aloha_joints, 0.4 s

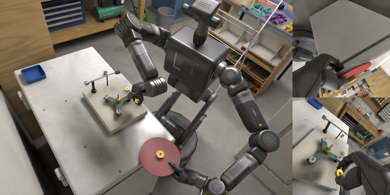R joints 129 2 -117 89 -53 106 3, 405 -47 975, 0 0 -100, -34 -94 0, 16, tips 15 31 124, 24 62 126, 6 62 125, -10 44 56, -22 42 51. L joints 57 62 -66 76 146 -71 81, 491 254 856, 4 -97 24, -1 24 97, 10, tips 15 -35 124, 24 -60 125, 6 -60 125, -10 -43 56, -22 -41 51. Torso joints 224. Base. Camera 914 362 1756, -54 -38 -75, -67 74 10
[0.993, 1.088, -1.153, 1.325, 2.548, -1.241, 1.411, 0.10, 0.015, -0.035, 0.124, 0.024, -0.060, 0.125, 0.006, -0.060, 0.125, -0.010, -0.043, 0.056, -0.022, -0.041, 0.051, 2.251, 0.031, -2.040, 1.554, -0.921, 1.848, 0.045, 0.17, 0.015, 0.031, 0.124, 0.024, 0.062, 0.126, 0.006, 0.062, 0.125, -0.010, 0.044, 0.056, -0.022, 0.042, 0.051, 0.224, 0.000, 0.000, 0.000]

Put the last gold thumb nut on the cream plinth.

[0.989, 1.088, -1.150, 1.325, 2.558, -1.242, 1.405, 0.00, 0.022, -0.081, 0.096, 0.018, -0.028, 0.107, 0.005, -0.035, 0.110, -0.010, -0.044, 0.056, -0.021, -0.041, 0.052, 2.216, 0.100, -2.090, 1.484, -0.528, 1.705, 0.724, 0.01, 0.016, 0.041, 0.121, 0.022, 0.054, 0.123, 0.006, 0.058, 0.123, -0.010, 0.044, 0.055, -0.022, 0.042, 0.051, 0.224, 0.000, 0.000, 0.000]
